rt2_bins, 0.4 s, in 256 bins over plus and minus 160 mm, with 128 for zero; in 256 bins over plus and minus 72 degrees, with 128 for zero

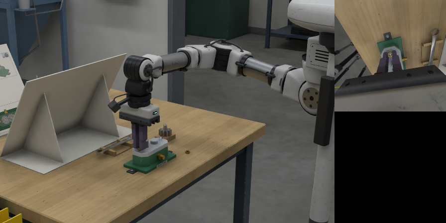R 564 400 73, 0 0 -100, 98 20 0, 12. Base. Camera -591 1314 683, 71 -62 -33, -66 -75 0

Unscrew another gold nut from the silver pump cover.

0 129 128 128 128 127 208 255 128 128 128
